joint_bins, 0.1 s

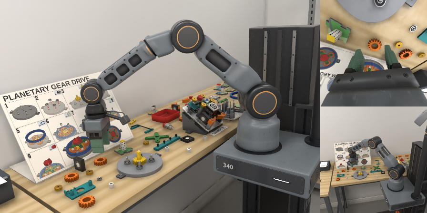R joints 49 40 82 0 58 9, 405 -403 67, -1 0 -100, 85 52 -1, 53. Torso joints 475. Base. Camera 1006 365 482, -74 -61 -29, -62 78 -7

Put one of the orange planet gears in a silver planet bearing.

128 129 128 128 127 128 145 128 128 128 128
